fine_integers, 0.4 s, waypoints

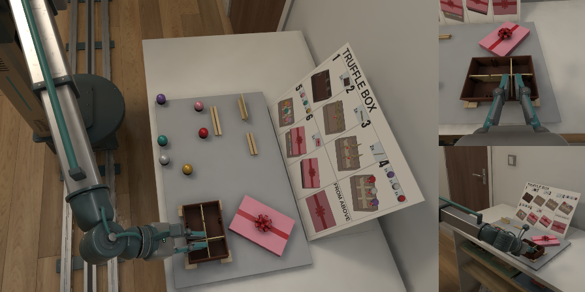R 443 -854 53, 83 1 -55, 1 -100 0, 11. Camera 388 -1014 837, 17 45 -88, 98 -18 9
44300,-85386,5317,-27636,-97,-14838,1098

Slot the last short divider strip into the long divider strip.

44338,-85231,6849,-27684,7,-14856,1100
